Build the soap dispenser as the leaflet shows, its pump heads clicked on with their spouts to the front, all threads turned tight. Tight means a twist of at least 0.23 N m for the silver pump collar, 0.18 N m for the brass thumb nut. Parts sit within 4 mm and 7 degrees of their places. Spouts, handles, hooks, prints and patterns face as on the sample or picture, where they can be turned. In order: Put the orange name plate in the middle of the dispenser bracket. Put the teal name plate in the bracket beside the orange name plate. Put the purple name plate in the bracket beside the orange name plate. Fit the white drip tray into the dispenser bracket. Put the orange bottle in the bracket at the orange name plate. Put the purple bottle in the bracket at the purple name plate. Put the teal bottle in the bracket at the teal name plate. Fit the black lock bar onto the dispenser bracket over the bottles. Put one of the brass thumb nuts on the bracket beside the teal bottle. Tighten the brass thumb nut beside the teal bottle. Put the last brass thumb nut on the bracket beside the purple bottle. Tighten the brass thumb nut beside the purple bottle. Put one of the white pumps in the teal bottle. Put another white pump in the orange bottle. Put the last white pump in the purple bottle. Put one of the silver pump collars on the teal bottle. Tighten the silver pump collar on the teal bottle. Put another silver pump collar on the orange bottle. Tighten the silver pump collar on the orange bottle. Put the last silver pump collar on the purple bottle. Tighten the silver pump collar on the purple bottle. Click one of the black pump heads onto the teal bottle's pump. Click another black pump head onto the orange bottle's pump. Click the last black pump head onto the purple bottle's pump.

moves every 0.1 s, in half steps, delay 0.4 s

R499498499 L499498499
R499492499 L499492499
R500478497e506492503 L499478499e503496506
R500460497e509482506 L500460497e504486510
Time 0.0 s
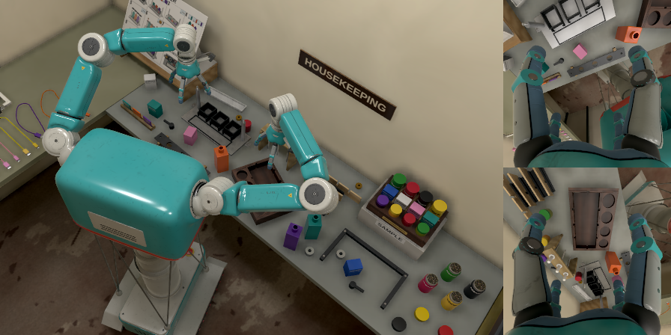C556 R534811478500600500406500535126t500427623i572500623m500572623r428500623e557773411 L458802538500600500594500465126t500573623i573500623m500427623r427500623e386760536

R500452497e507472507 L500450497e504476507
R500448497e504468507 L499448499e506472503
R499452499501500499500e504468507 L499452499e504472501
R500456500e504470507 L500456500e503472503
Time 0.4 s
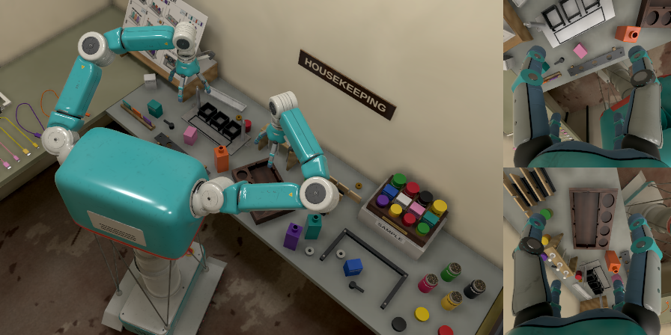C556 R534805478500600500406499535126t500427623i572500623m500572623r428500623e558771411 L458796538500600500594500465126t500573623i573500623m500427623r427500623e387759536

R500464500e506472506 L500466500e503476506
R500478500e506484506 L500480500e502486507
Re504498504 Le500498506
hold
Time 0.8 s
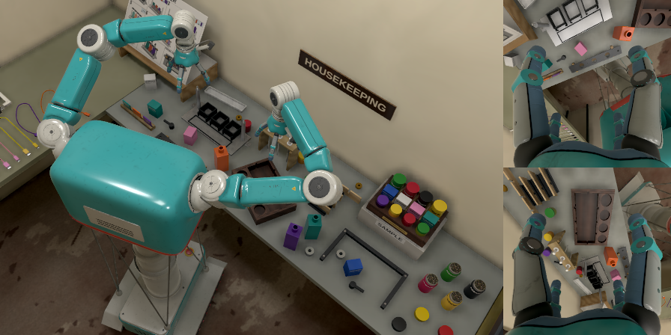C556 R534796478500600501406500535126t500427623i572500623m500572623r428500623e559764413 L458787538500600500594500465126t500573623i573500623m500427623r427500623e388752537

hold
L500496497
Rt500501500i499500500m500499500r501500500 Lt500499500i499500500m500501500r501500500
R497504503t500509500i491500500m500491500r509500500 L494500500500496500500t500491500i491500500m500509500r509500500
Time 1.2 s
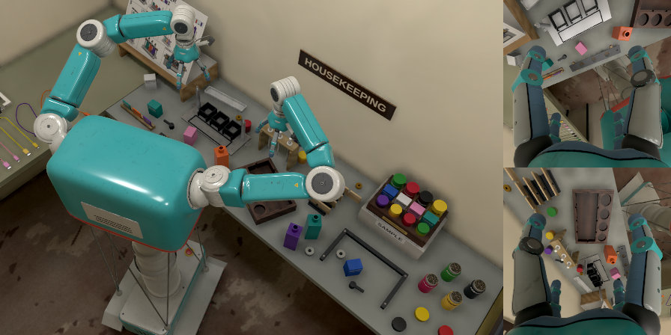C556 R534794478500600501406500535126t500427623i572500623m500572623r428500623e560762413 L458785538500600500594500465126t500573623i573500623m500427623r427500623e388751538

R495516511500502500500t500512500i488500500m500488500r512500500 L489508503500492500500t500488500i488500500m500512500r512500500e486494503
R489532523t500511500i489500500m500489500r511500500 L485512507500488500500t500489500i489500500m500511500r511500500e480496506
R485546533499504499500t500508499i490500499m500490499r510500499 L485514507500486500500t500492500i489500500m500511500r511500500e480496506
R481560546499506501500t500506500i489500500m500489500r511500500 L479520510500482500500t500494500i489500500m500511500r511500500e473500510
R477570556499506501500t500505500i489500500m500489500r511500500 L473526513500476500500t500495500i489500500m500511500r511500500e466506515
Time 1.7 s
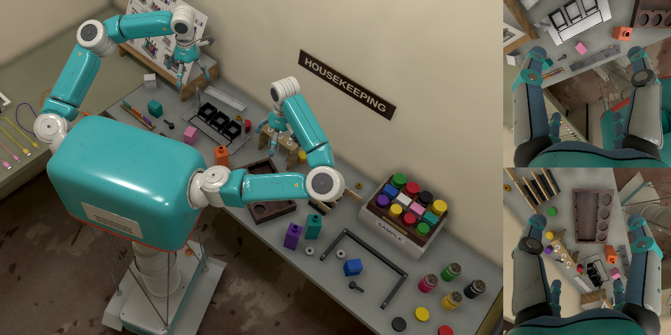C556 R534795479500600501406499535121t500433624i567500624m500567624r433500624e560762415 L457785538500600500594500467122t500568624i568500624m500432624r432500624e386750538

R476570554500506500500t500506500i488500500m500488500r512500500 L466534518500472500500t500495500i489500500m500511500r511500500
R480562547501506499500t500507500i489500500m500489500r511500500 L465536519500470500500t500494500i489500500m500511500r511500500
R485544533t500508500i489500500m500489500r511500500 L464538518500468500500t500492500i489500500m500511500r511500500
R490528521500502500500t500508500i488500500m500488500r512500500 L461540518500464500500t500491500i488500500m500512500r512500500
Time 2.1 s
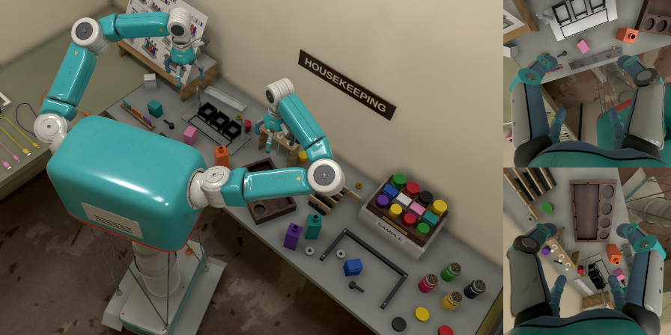C556 R529809489499600499408500539095t500444623i552500623m500552623r448500623e562766426 L452791541500600500598500482095t500556624i552500624m500448624r448500623e381750541

R493516510t500508500i488500500m500488500r512500500 L458542521500464500500t500491500i488500500m500512500r512500500
R497504503t500508500i488500500m500488500r512500500 L459542522500464500500t500492500i488500500m500512500r512500500
Rt500512500i488500500m500488500r512500500 L459542522500462500500t500489500i487500500m500513500r513500500
Rt500512500i494500500m500494500r506500500 L458542521500462500500t500488500i487500500m500513500r513500500
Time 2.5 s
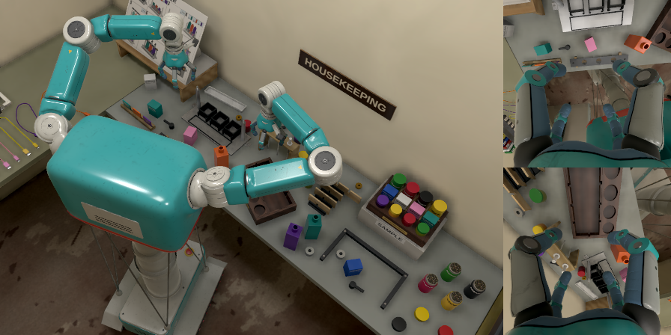C556 R526820498500600499409500542073t500453623i540500623m500540623r460500623e563771436 L444800545500600500600500507074t500547624i540500624m500460624r460500624e372754545

Rt500512500i495500500m500495500r505500500 L458542521501464501500t500487499i488500499m500512499r512500499e461524512
Rt500502499i496500499m500496499r504500499 L459542522501464501500t500487499i493500499m500507499r507500499
Rt500509497i483500494m500483494r517500494 L459542522500464500500t500487500i495500500m500505500r505500500
Rt500505500i499500500m500499500r501500500 L458542521500464500500t500497499i493500498m500507498r507500498
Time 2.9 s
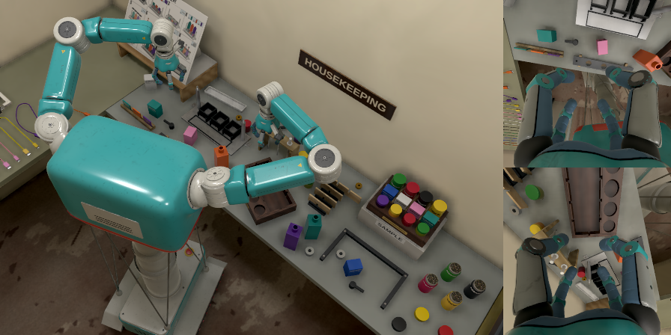C556 R526821498500600499409500542048t500465623i527500624m500527624r473500624e563771436 L435810551500600500594500535048t500535624i526500624m500474624r474500624e362757548

Rt500508498i491500496m500491496r509500496 L458544521501464499500t500488494i478500489m500522489r522500489
Rt500515494i483500491m500483491r517500491 L459542522501464499500t500497499i497500499m500503499r503500499
Rt500500501i506500502m500506502r494500502 L459542522500464500500t500488496i487500493m500513493r513500493
L458542521500464500500t500503504i510500505m500490505r490500505
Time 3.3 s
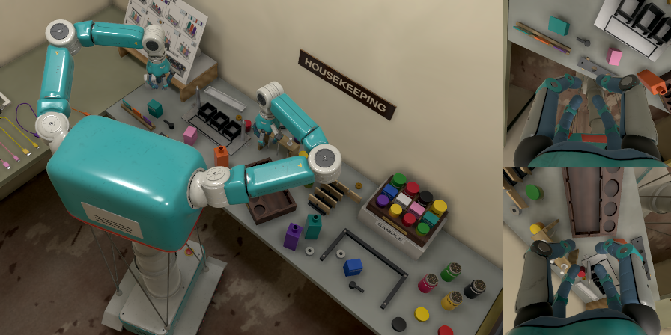C556 R526821498500600499409500542032t500473622i518500621m500518621r482500621e563771436 L427819555499600500583500556027t500522623i519500623m500481623r481500623e353762549

Ri515500506r485500506 L458542521500464500500t500501501i501500501m500499501r499500501
L458542521500462500500t500504503i510500504m500491504r490500504
R499498499 L459544522500462500500
Rm500501500 L459542522500464500500t500501501
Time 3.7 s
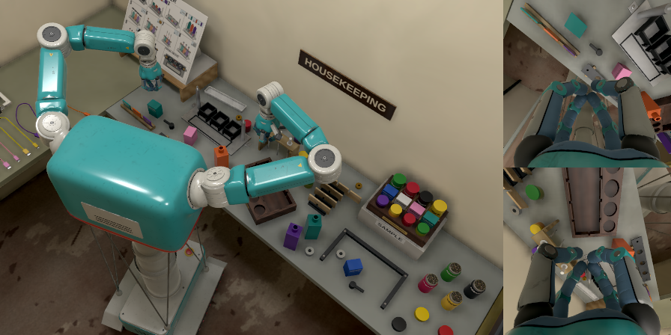C556 R526821498500600499409500542018t500481621i513500619m500513619r487500619e563771436 L418829560500600500564500577008t500513620i507500619m500492619r493500619e345767550

L459542522500464500500
L461544521500464500500
L461546521501464501500
L462544519500464500500
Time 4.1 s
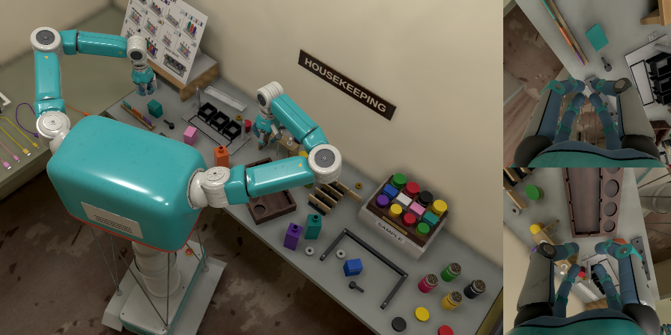C556 R526821498500600499409500542035t500476623i524500623m500524623r476500623e563771436 L409840565500600500539500592019t500517623i516500622m500484623r484500622e338771549

L468542516500468500500
L475544512500478500500e490514499
L483542509501486499500
L487540507500490500500
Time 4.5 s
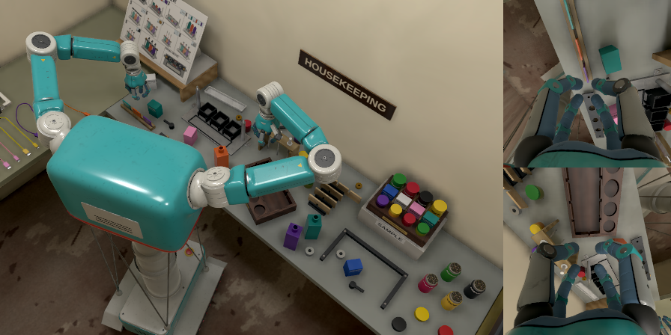C556 R526821498500600499409500542035t500476623i524500623m500524623r476500623e563771436 L400850570499600500512500599021t500517623i517500623m500483623r483500623e333776549

L490536504500494500500
L493528502
L497520500
L499516499
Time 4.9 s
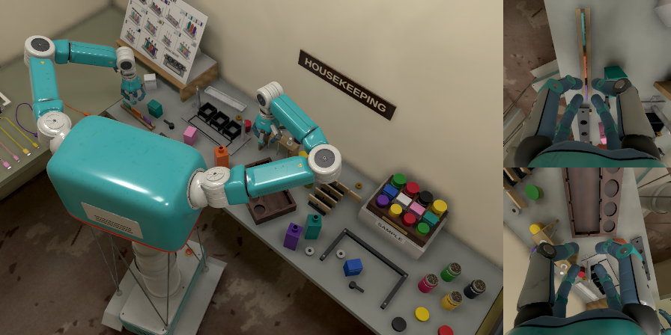C556 R526821498500600499409500542035t500476623i524500623m500524623r476500623e563771436 L395860573500600500496500600021t500517623i517500623m500483623r483500623e332780549

L499510499
hold
hold
hold
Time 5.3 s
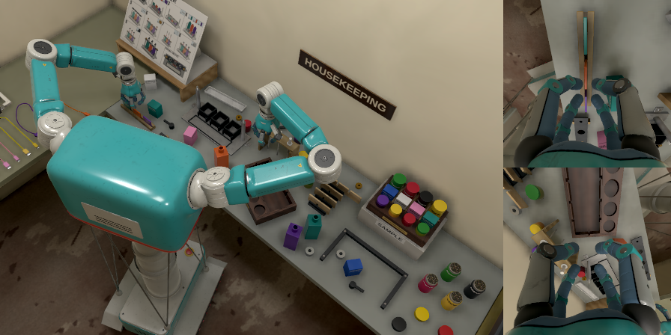C556 R526821498500600499409500542035t500476623i524500623m500524623r476500623e563771436 L394867573500600500495500600021t500517623i517500623m500483623r483500623e332783549

L500498500
hold
R500494497 L500498497
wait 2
R499498499 L499500499501498501500
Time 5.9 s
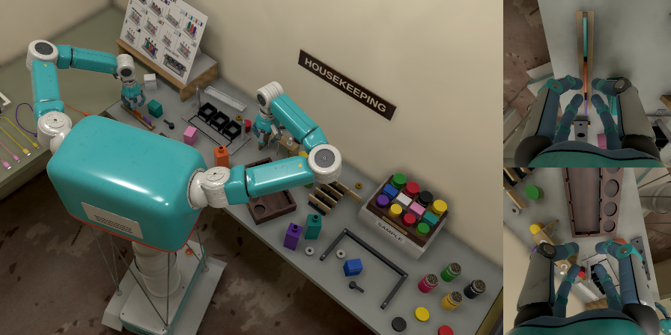C556 R526821498500600499409500542035t500476623i524500623m500524623r476500623e563771436 L394868574500600500495500600021t500517623i517500623m500483623r483500623e332783549

L500514497
L501530496
L501536496
L500534497
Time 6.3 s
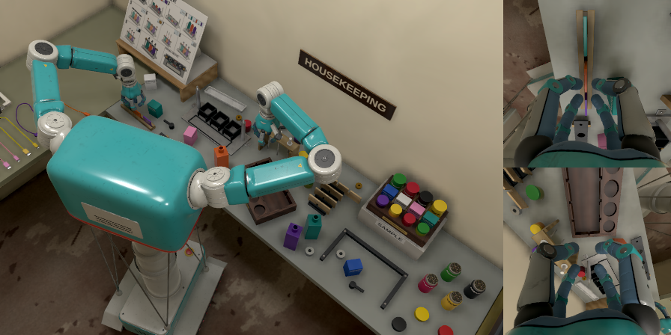C556 R526821498500600499409500542035t500476623i524500623m500524623r476500623e563771436 L394869573500600501494499600021t500517623i517500623m500483623r483500623e332783549

L499520499
hold
hold
Lt500496500i497500500m500504500r503500500
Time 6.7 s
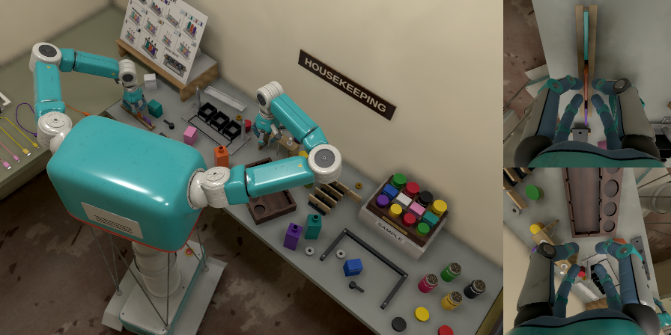C556 R526821498500600499409500542035t500476623i524500623m500524623r476500623e563771436 L394876573499600501494499600021t500517623i517500623m500483623r483500623e334788550

Lt500495500i496500500m500505500r504500500
Lt500495500i496500500m500505500r504500500
Lt500495500i495500500m500506500r505500500
Lt500495500i495500500m500506500r505500500
Lt500495500i495500500m500506500r505500500
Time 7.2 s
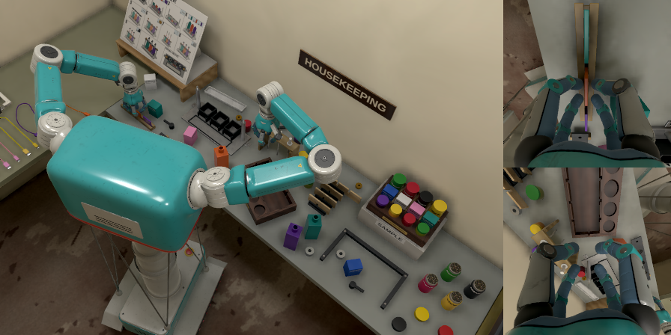C556 R526821498500600499409500542035t500476623i524500623m500524623r476500623e563771436 L394877573499600501494499600016t500515623i516500623m500485623r484500623e334788550

Lt500500499i499500500m500501499r505500500
Lt500494496i491500495m500511494r509500495
Lt500487492i482500489m500520487r517500489
Lt500482489i476500483m500526482r523500483
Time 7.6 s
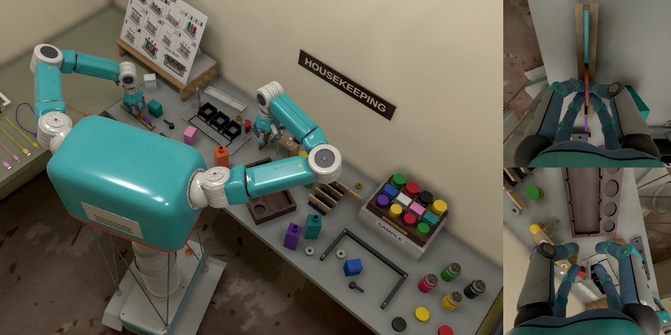C556 R526821498500600499409500542035t500476623i524500623m500524623r476500623e563771436 L394877573499600501494499600008t500510624i512500624m500489625r488500624e334788550

Lt500484490i478500485
Lm500524483r521500485
hold
hold
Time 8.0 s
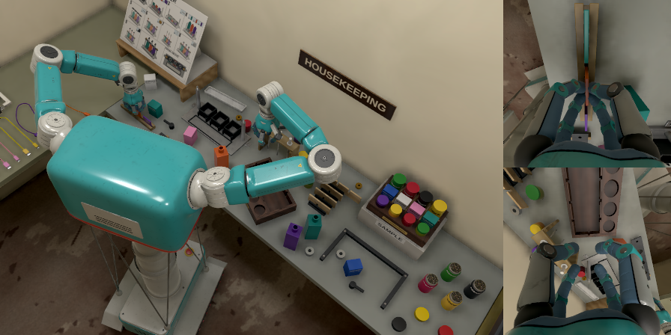C556 R526821498500600499409500542035t500476623i524500623m500524623r476500623e563771436 L394877573499600501494499600004t500509622i509500622m500491623r491500622e334788550

hold
hold
L500496497
L500494497
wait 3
L499482499
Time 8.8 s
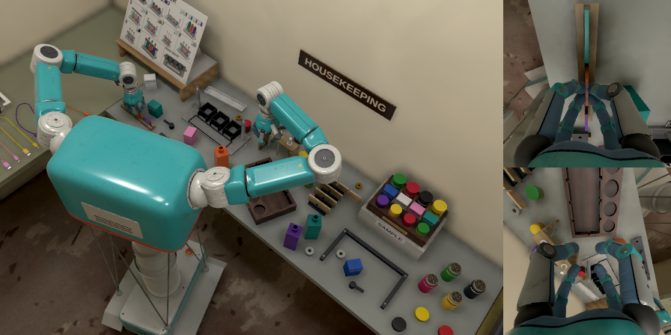C556 R526821498500600499409500542035t500476623i524500623m500524623r476500623e563771436 L394876573499600501494499600004t500508622i509500622m500491623r491500622e334788550

L500464497
L503446497
L508432497
L532416492500498500500
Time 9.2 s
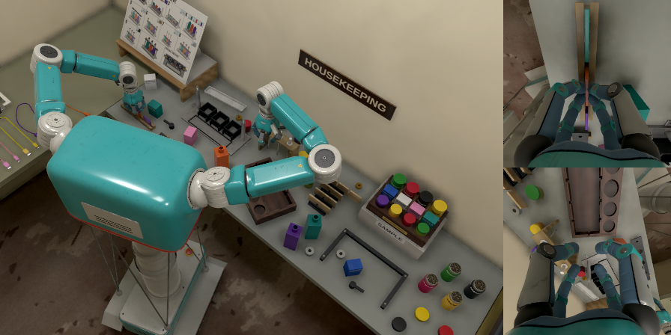C556 R526821498500600499409500542035t500476623i524500623m500524623r476500623e563771436 L394874573500600501494499600004t500508622i509500622m500491623r491500622e333787550

L554410488500496500500e530454504
L577412483500494500500
L589424480500494500500
L594428480499494499500
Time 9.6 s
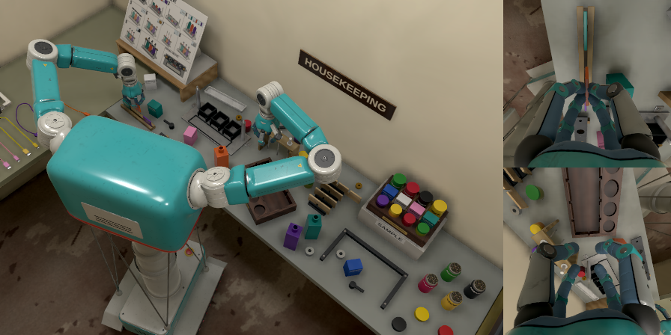C556 R525821498500600499409500542035t500476623i524500623m500524623r476500623e563771436 L397861572500600501493499600004t500508622i509500622m500491623r491500622e333780550

L597428480499494499500
L596428478500494500500
L594426480500494500500
L594426480500494500500
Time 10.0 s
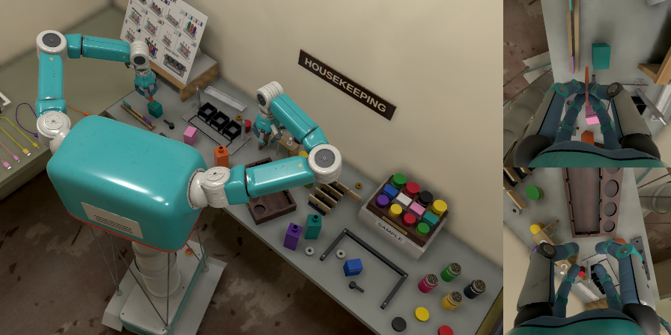C556 R526821498500600499409500542035t500476623i524500623m500524623r476500623e563771436 L416843568500600501488499599004t500508622i509500622m500491623r491500622e347772551

L594430480500492500500
L585436481499494499500
L570444485499496499500
L551458488501496499500
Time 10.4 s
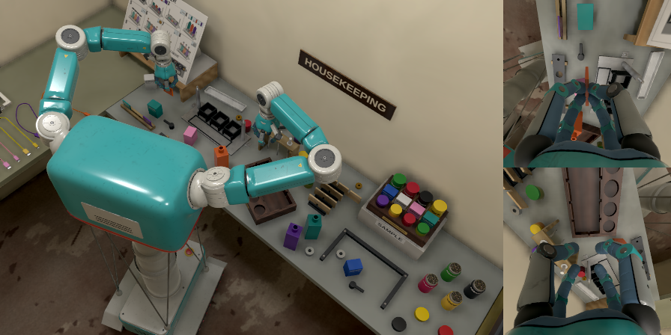C556 R526821498500600499409500542035t500476623i524500623m500524623r476500623e563771436 L437828564500600500484499599004t500508622i509500622m500491623r491500622e366766550

L531474491
L515486495
hold
hold
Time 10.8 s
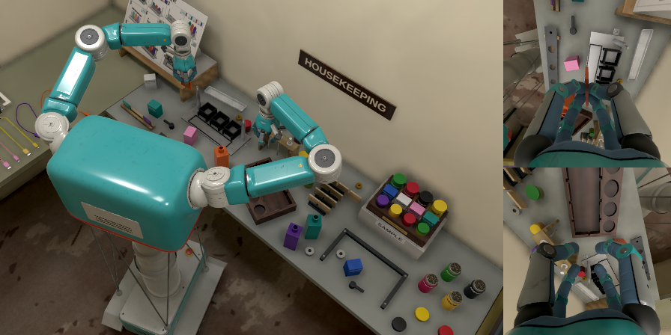C556 R526821498500600499409500542035t500476623i524500623m500524623r476500623e563771436 L454816561500600500479500598004t500508622i509500622m500491623r491500622e382762546

hold
hold
hold
hold
hold
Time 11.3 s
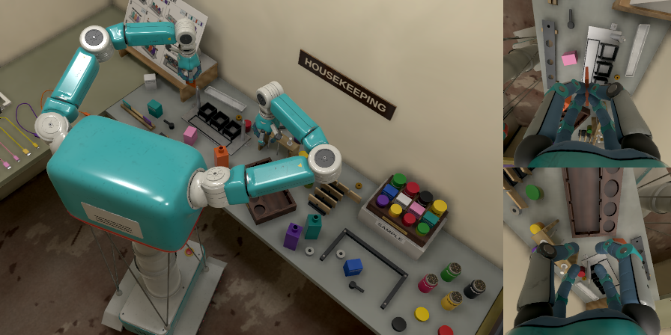C556 R526821498500600499409500542035t500476623i524500623m500524623r476500623e563771436 L456815561500600501479500598004t500508622i509500622m500491623r491500622e384762545

B501500495
B505500481
R500498497 B510500462
R503498497 B513498451
L503500500499500502500 B513497450
B511496462
B506494483
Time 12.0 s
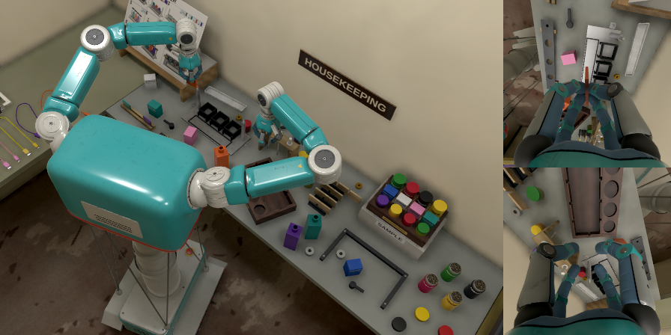C556 R529821494500600499412500547035t500476623i524500623m500524623r476500623e563771431 L462815561501600501485499599004t500508622i509500622m500491623r491500622e390762549

R497496501 L496496499
hold
hold
hold
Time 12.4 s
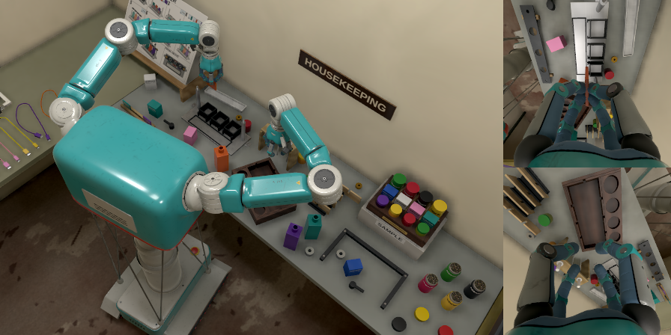C556 R536821485500600499418500557035t500476623i524500623m500524623r476500623e561771417 L478815559500600500497500600004t500508622i509500622m500491623r491500622e405762556

hold
hold
hold
hold
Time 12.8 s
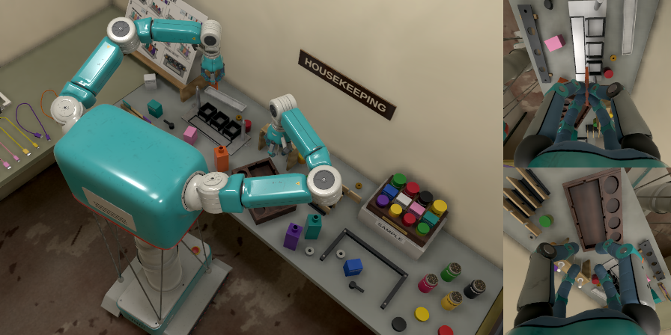C556 R535821486500600499418500557035t500476623i524500623m500524623r476500623e561771418 L477815560500600500497500600004t500508622i509500622m500491623r491500622e404762556

R498498499
hold
L498504499 B500500500
L499520497
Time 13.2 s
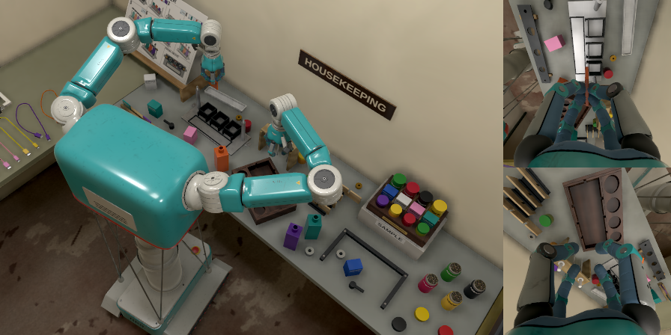C556 R535821486500600499418500557035t500476623i524500623m500524623r476500623e561771418 L477815560500600500496500600004t500508622i509500622m500491623r491500622e404762556

L500542500t500486491m501524483
L500564500502498501500
R499496497 L500582500
L500600500502498501500
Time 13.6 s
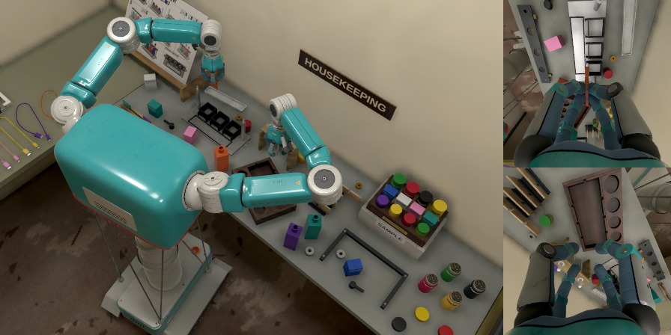C556 R535821486500600499418500557035t500476623i524500623m500524623r476500623e561771419 L477816560500600500496500600004t500508622i509500622m500491623r491500622e404763557

L500606500
L500604500501498498500
L500596500
L500584500
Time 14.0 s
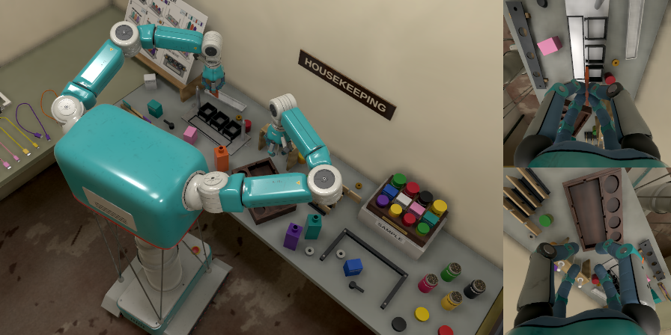C556 R535821486500600499418500557035t500476623i524500623m500524623r476500623e561771418 L477836560499600501495499600004t500508622i509500622m500491623r491500622e405772559

L500564500m501524483
L498544499m501524483
L498524499m501524483
Lm501524483
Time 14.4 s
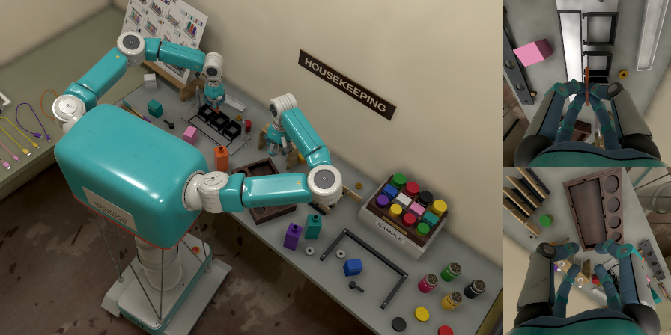C556 R535821486500600499418500557035t500476623i524500623m500524623r476500623e561771418 L477857560500600501495499600004t500508622i509500622m500491623r491500622e407784559

Lm501524483
Lm501524483
Lm501524483
Lm501524483
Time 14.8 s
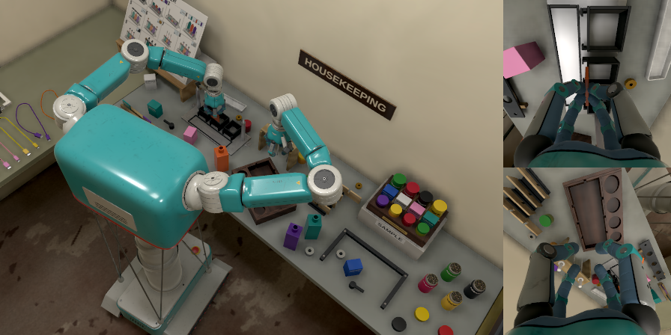C556 R535821486500600499418500557035t500476623i524500623m500524623r476500623e561771418 L477864560500600501495499600004t500508622i509500622m500491623r491500622e408788559

L499498497m501524483
L499502497501498503500m501524483
L499506494m501524483
L499508494502500504500m501524483
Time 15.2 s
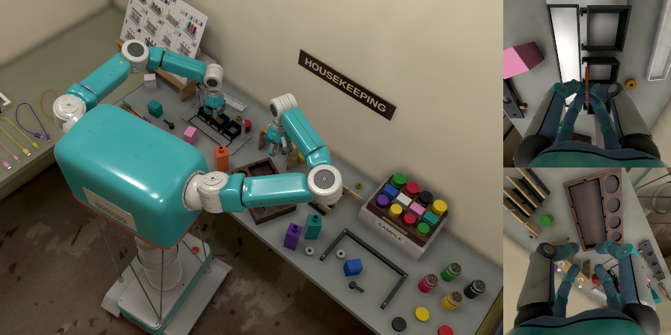C556 R535821486500600499418500557035t500476623i524500623m500524623r476500623e561771418 L477864560500600501495499600004t500508622i509500622m500491623r491500622e408788559

L498508496m501524483
L498508496m502524483
L499508497m502524483
L499508497m502524483
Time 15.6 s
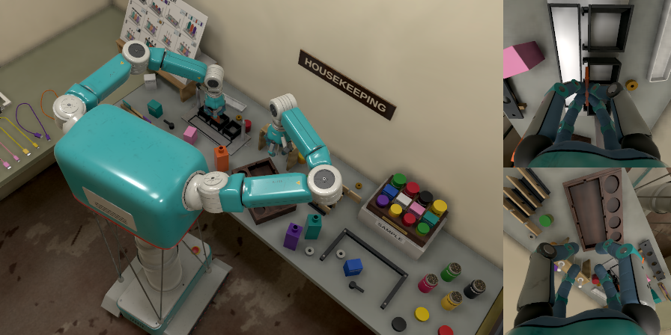C556 R535821486500600499418500557035t500476623i524500623m500524623r476500623e561771418 L477865560498600502494498600004t500508622i509500622m500491623r491500622e409789558

L498508499m502524483
L500508500m502524483
L500508500m502524483
L498508499m502524483
